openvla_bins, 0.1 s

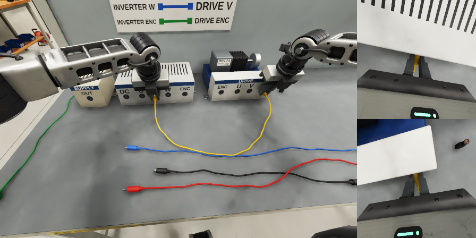R 335 -107 571, -2 41 91, 100 -6 5, 13. L -88 -84 548, -3 41 91, 100 -6 5, 13. Base. Head -11 46. Camera 388, 0 -70 -72

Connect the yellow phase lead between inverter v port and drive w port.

128 128 128 127 128 128 0 128 128 128 128 128 128 0 128 128 128 128 128
